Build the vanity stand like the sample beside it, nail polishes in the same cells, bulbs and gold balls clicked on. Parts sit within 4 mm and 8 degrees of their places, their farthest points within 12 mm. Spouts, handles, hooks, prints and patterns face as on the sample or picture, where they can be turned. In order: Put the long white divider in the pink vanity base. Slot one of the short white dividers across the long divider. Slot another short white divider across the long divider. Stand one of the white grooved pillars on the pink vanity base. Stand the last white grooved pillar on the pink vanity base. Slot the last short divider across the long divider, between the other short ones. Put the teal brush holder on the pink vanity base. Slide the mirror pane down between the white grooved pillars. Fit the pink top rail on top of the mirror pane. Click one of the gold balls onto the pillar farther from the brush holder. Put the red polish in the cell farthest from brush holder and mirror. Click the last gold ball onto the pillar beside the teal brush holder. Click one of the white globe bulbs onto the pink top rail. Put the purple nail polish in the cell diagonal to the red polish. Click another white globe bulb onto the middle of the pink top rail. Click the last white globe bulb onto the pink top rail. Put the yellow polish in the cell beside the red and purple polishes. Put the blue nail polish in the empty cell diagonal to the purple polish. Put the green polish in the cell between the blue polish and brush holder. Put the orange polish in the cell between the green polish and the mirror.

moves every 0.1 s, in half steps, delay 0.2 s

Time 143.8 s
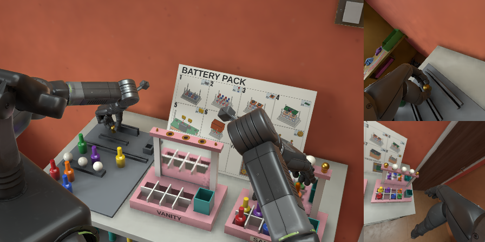C536 R549673428500600499585500553096t515488623i521606624m504606625r487607622l472604602e543653342 L436745578500600500576500435013t515468624i524439625m507440625r490460560l479460555e394675517

L539444443500540500500
L548438432500540500500e478462504
L552432426500540500500r500499499l500499498
L553428423498538501500
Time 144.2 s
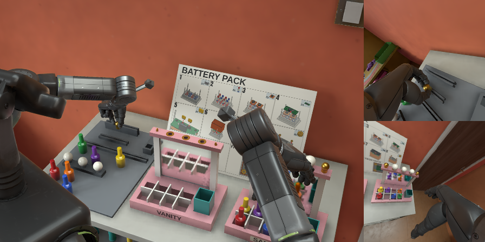C536 R549673428500600499585500553096t515488623i521606624m504606625r487607622l472604602e543653342 L443734568500600501556500417013t515468624i524439625m507440625r490459557l478460553e386669518

L555424423498536501500
L553424423498534501500r499499499
L555424423499534498500e512464498
L553424423499536498500e516458496
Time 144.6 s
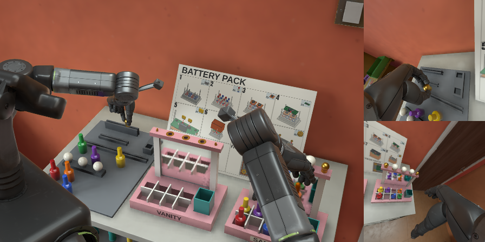C536 R549673428500600499585500553096t515488623i521606624m504606625r487607622l472604602e543653342 L454720553500600501533501405013t515468624i524439625m507440625r490458556l478459551e384662519

L554424425500536500500
L555424423498536501500
L553428423498538501500
L549436429500540500500
